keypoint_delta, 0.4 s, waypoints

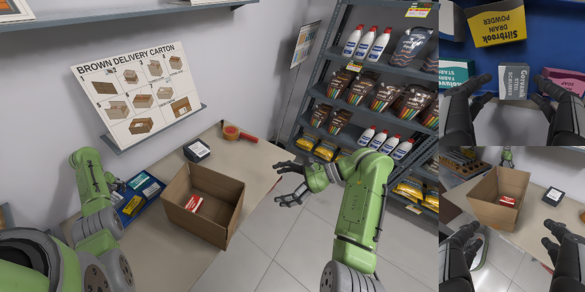R 209 514 358, -77 61 18, 15 -10 98, 110, tips 18 -63 147, 18 63 147, -18 63 147, -18 -63 146. L -493 729 442, 0 100 0, -52 0 -86, 69, tips 18 43 147, 18 -42 147, -18 -42 147, -18 42 147. Base. Camera 783, 0 68 73, 100 0 0

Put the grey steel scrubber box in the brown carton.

R502501498498497506498498497t500500499i500500500m500500499r500501500 L500526499499500498505498505t500501500i500497500m500497501r500502500 B500501499
